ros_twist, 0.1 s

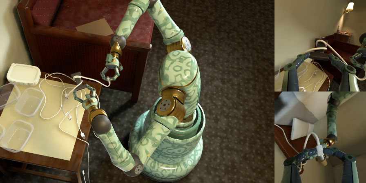R 371 140 428, 1 97 -24, -87 13 47, 8, tips 0 -10 85, 0 9 84. L 456 212 457, 61 -78 -9, -78 -62 4, 33, tips 0 20 96, 0 -24 96. Camera 254 769 1447, 0 -51 -86, -98 -17 10

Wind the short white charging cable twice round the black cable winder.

right_twist: {linear: {x: 0.000, y: 0.000, z: 0.000}, angular: {x: 0.00, y: 0.00, z: 0.00}}
right_gripper: {position: 0.000}
right_thumb: {thumb_x: 0.000, thumb_y: 0.000, thumb_z: 0.000}
right_index: {index_x: 0.000, index_y: 0.000, index_z: 0.000}
left_twist: {linear: {x: 0.000, y: 0.000, z: 0.000}, angular: {x: 0.00, y: 0.00, z: 0.00}}
left_gripper: {position: 0.017}
left_thumb: {thumb_x: 0.000, thumb_y: 0.000, thumb_z: 0.000}
left_index: {index_x: 0.000, index_y: 0.000, index_z: 0.000}
